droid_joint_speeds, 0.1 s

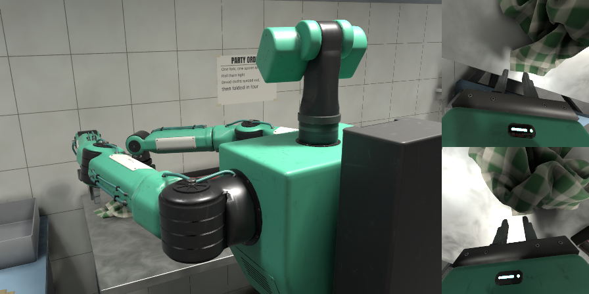R joints 91 -15 -99 35 98 -86 4, 707 141 52, -1 -1 -100, 71 -71 0, 32. L joints 90 11 -102 19 102 -86 -78, 838 278 52, 0 0 -100, -100 -8 0, 32. Torso joints 587. Base. Camera -440 480 567, 84 -47 -27, -49 -87 -3

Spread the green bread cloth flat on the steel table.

[-0.02, 0.02, 0.00, 0.05, -0.02, 0.02, 0.21, 0.74, -0.05, -0.04, 0.01, -0.08, -0.01, 0.02, 0.05, 0.71, 0.000, 0.000, 0.000, 0.00]
